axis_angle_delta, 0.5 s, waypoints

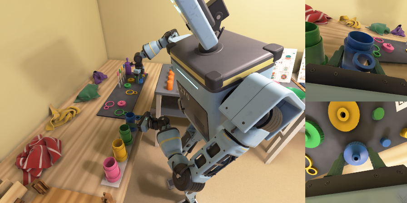R 170 -684 41, 0 0 -100, -66 -75 0, 59. L 357 -187 71, 78 -60 -17, -61 -79 0, 57. Base. Camera 445 464 718, -26 -75 -61, -95 32 1

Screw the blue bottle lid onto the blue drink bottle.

right position: 8.9 15.7 5.5; rotation: 0.01 -0.01 1.00 32.2; gripper: 5.1
left rotation: 0.98 -0.11 -0.17 0.1; gripper: 4.8
base: 0.0 0.0 0.0
